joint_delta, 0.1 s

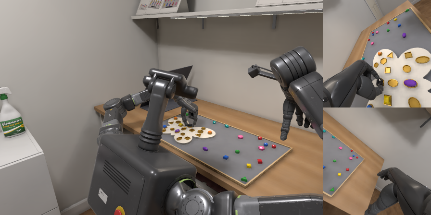R joints 151 60 -68 110 -80 112 -128, 436 -275 244, 0 0 -100, 100 0 0, 96, tips 15 -12 123, 21 106 124, 4 106 125, -13 107 122, -28 104 102. L joints 117 62 -77 93 111 -75 -29, 578 270 34, 0 0 -100, -48 88 0, 11, tips 15 -28 124, 15 -64 126, 7 -45 64, -10 -42 57, -22 -41 52. Torso joints 70. Base. Camera -215 -515 561, 58 73 -36, 77 -63 -6

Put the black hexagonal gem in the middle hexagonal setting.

R501500500500500501500500 L505498503497502493503503t500501500i500498499m500500500r500501501l500500500
